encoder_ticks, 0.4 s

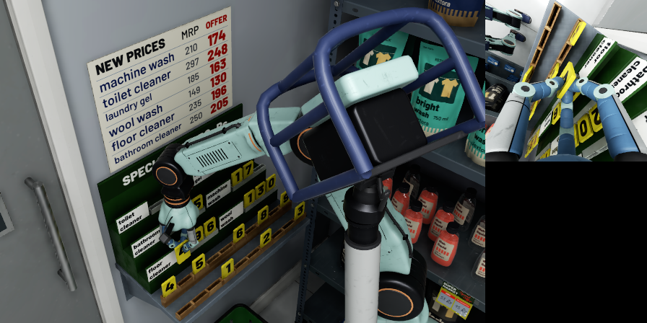R joints -23 17 99 -4 56 26, 433 190 1012, 0 0 -100, 100 -1 0, 2, tips 0 -12 146, 6 5 145, -6 5 146. Torso joints 257. Base. Camera -254 697 1954, 54 -56 -63, -73 -69 0
1781,2239,3173,2004,2688,2342,2,0,-12,146,6,5,145,-6,5,146,257,0,0,2048

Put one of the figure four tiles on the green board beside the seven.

1877,2189,3120,2022,2789,2234,0,0,3,138,-5,-5,136,7,-7,136,257,0,0,2048
